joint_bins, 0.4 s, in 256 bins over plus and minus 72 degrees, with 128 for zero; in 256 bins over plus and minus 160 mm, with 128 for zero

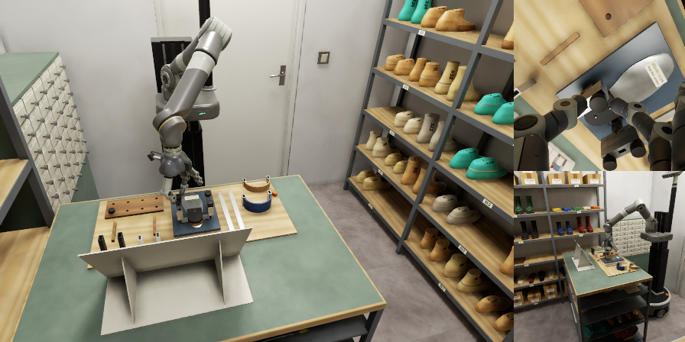R joints -31 50 -51 102 31 62 161, 609 -62 128, 0 0 -100, -77 63 0, 30, tips 0 -28 176, 30 106 172, 0 25 178, -30 104 172. Torso joints 863. Base. Camera 1594 -71 858, -80 25 -55, 27 96 4

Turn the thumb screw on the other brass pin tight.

137 121 141 128 117 120 83 52 128 128 128 128 134 123 128 129 128 128 137 120 128 128 128 128
